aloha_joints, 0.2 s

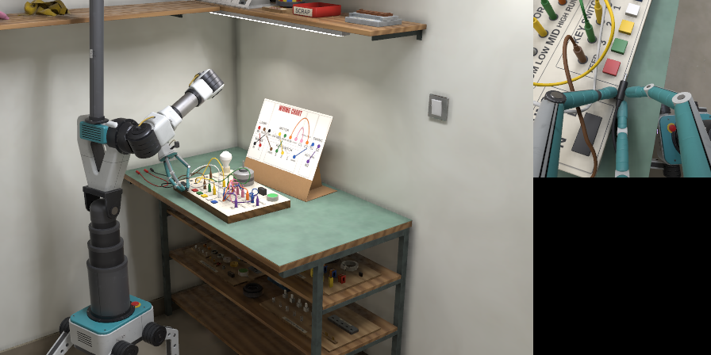R joints 122 7 -129 112 -70 87 121, 354 -117 862, -7 -60 -80, -85 45 -27, 12, tips 0 -14 199, 11 6 199, -10 6 199. Torso joints 275. Base. Camera -1763 -2047 1935, 77 54 -34, 58 -82 0
[2.128, 0.118, -2.243, 1.951, -1.225, 1.515, 2.114, 0.07, 0.000, -0.014, 0.199, 0.011, 0.006, 0.199, -0.010, 0.006, 0.199, 0.275, 0.000, 0.000, 0.000]

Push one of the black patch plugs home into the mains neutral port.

[2.030, -0.068, -2.330, 1.732, -1.118, 1.703, 2.079, 0.06, 0.000, -0.012, 0.199, 0.010, 0.004, 0.199, -0.010, 0.004, 0.199, 0.275, 0.000, 0.000, 0.000]
